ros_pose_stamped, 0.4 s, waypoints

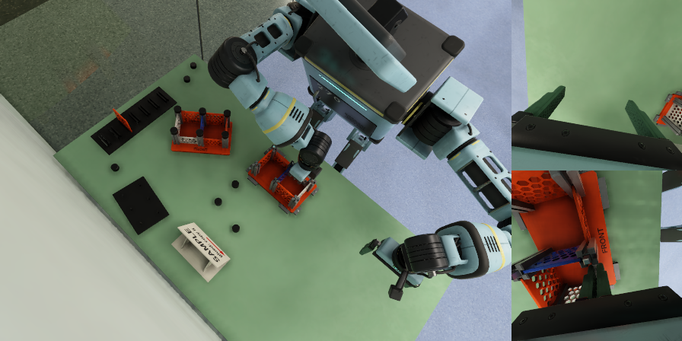R 342 52 39, 0 0 -100, -100 0 0, 3. L 439 385 152, 0 0 -100, 0 -100 0, 110. Base. Camera 799 163 1028, -34 -21 -91, -67 74 8
right_pose: {position: {x: 0.3415, y: 0.0517, z: 0.0394}, orientation: {x: -0.706, y: 0.708, z: 0.003, w: 0.000}}
right_gripper: {position: 0.0030}
left_pose: {position: {x: 0.4387, y: 0.3850, z: 0.1521}, orientation: {x: 1.000, y: 0.000, z: 0.000, w: 0.001}}
left_gripper: {position: 0.1100}
base: {forward: 0.0000, left: 0.0000, turn_left: 0.000}

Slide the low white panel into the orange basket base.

right_pose: {position: {x: 0.3415, y: 0.0517, z: 0.0384}, orientation: {x: -0.706, y: 0.708, z: 0.003, w: 0.000}}
right_gripper: {position: 0.0220}
left_pose: {position: {x: 0.4387, y: 0.3851, z: 0.1519}, orientation: {x: 1.000, y: 0.001, z: 0.000, w: 0.001}}
